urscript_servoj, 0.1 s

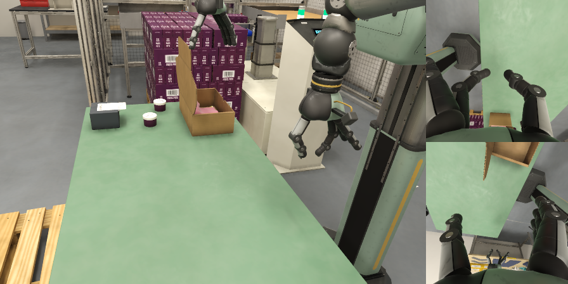R joints 124 27 -124 84 -71 38 -55, 590 -177 386, -5 13 -99, -94 -35 0, 126, tips 0 -76 145, 23 74 146, 0 74 147, -23 74 146. L joints 115 52 -125 115 -71 8 -30, 472 300 240, 0 0 -100, 100 1 0, 24, tips 0 22 145, 23 -103 129, 0 -20 147, -23 -102 129. Torso joints 893. Base. Camera 859 833 587, -24 -84 -48, -97 25 4
servoj([2.1621, 0.4727, -2.1654, 1.4673, -1.2376, 0.6620, -0.9669]) # right
rq_move(0) # right
set_thumb([0.000, -0.076, 0.145]) # right
set_index([0.023, 0.074, 0.146]) # right
set_middle([0.000, 0.074, 0.147]) # right
set_ring([-0.023, 0.074, 0.146]) # right
servoj([2.0078, 0.8999, -2.1822, 1.9985, -1.2348, 0.1356, -0.5196]) # left
rq_move(206) # left
set_thumb([0.000, 0.022, 0.145]) # left
set_index([0.023, -0.103, 0.129]) # left
set_middle([0.000, -0.020, 0.147]) # left
set_ring([-0.023, -0.102, 0.129]) # left
set_torso([0.893])
set_base([0.000, 0.000, 0.0000])

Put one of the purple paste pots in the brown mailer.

servoj([2.1594, 0.4746, -2.1699, 1.4599, -1.2362, 0.6651, -0.9752]) # right
set_thumb([0.000, -0.076, 0.144]) # right
servoj([2.0053, 0.8898, -2.1802, 1.9938, -1.2353, 0.1378, -0.5148]) # left
set_ring([-0.023, -0.103, 0.129]) # left
set_base([0.017, -0.031, -0.0015])
